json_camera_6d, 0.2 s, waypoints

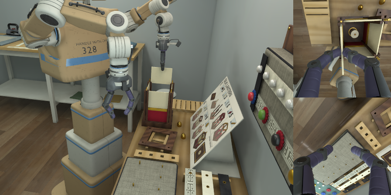R -96 55 839, -4 90 44, 83 -21 51, 36, tips 0 -26 146, 0 26 146. L 83 -155 1220, 1 91 42, -14 42 -90, 0, tips 0 8 145, 0 -7 146. Base. Camera 668, 3 -90 -43
{"right": {"position": [-0.096, 0.055, 0.839], "rotation": [-0.550, -0.384, 0.742, 0.835, -0.212, 0.508], "gripper": 0.036, "thumb": [0.000, -0.026, 0.146], "index": [0.000, 0.026, 0.146]}, "left": {"position": [0.083, -0.155, 1.220], "rotation": [0.991, 0.051, -0.126, -0.136, 0.419, -0.898], "gripper": 0.000, "thumb": [0.000, 0.008, 0.145], "index": [0.000, -0.007, 0.146]}, "base": [0.000, 0.000, 0.000]}

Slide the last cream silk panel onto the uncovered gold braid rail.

{"right": {"position": [-0.096, 0.055, 0.839], "rotation": [-0.550, -0.384, 0.742, 0.835, -0.213, 0.508], "gripper": 0.036, "thumb": [0.000, -0.027, 0.146], "index": [0.000, 0.026, 0.146]}, "left": {"position": [0.081, -0.137, 1.229], "rotation": [0.991, 0.057, -0.123, -0.136, 0.413, -0.900], "gripper": 0.000, "thumb": [0.000, -0.003, 0.140], "index": [0.000, 0.010, 0.138]}, "base": [0.000, 0.000, 0.000]}
